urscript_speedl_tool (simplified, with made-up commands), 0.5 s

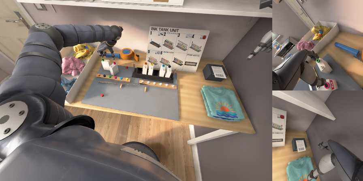R 527 278 390, 0 100 0, 81 0 58, 96, tips 15 -12 123, 21 106 124, 4 106 125, -13 107 122, -28 104 102. L -208 483 626, 0 100 0, 93 0 -36, 74, tips 15 -2 124, 24 -91 125, 7 -91 125, -10 -40 66, -21 -39 60. Base. Head 27 56. Camera 620, 0 83 56, 100 0 0

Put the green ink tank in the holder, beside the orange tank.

right: speedl(in_tool([0.000, 0.000, 0.000, 0.00, 0.00, 0.00]), a=5)
right: rq_move(0)
right: set_thumb([0.000, 0.000, 0.000])
right: set_index([0.000, 0.000, 0.000])
right: set_middle([0.000, 0.000, 0.000])
right: set_ring([0.000, 0.000, 0.000])
right: set_little([0.000, 0.000, 0.000])
left: speedl(in_tool([-0.009, -0.051, 0.030, 0.00, 0.00, -0.25]), a=5)
left: rq_move(59)
left: set_thumb([0.000, 0.000, 0.000])
left: set_index([0.000, 0.000, 0.000])
left: set_middle([0.000, 0.000, 0.000])
left: set_ring([0.000, 0.000, 0.000])
left: set_little([0.000, 0.000, 0.000])
set_base([0.000, 0.000, 0.000])
set_head([0.00, 0.00])
